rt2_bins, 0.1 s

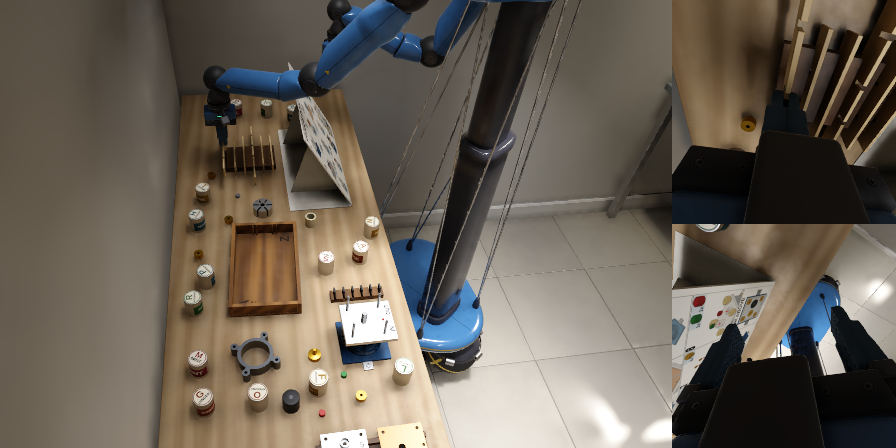R 460 26 1045, 0 0 -100, 0 -100 0, 94. L 563 438 923, 0 0 -100, -61 -79 0, 4. Base. Camera -663 1282 2017, 46 -54 -71, -73 -69 5

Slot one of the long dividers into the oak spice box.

0 128 128 128 128 128 128 0 123 137 138 128 128 128 255 128 128 128
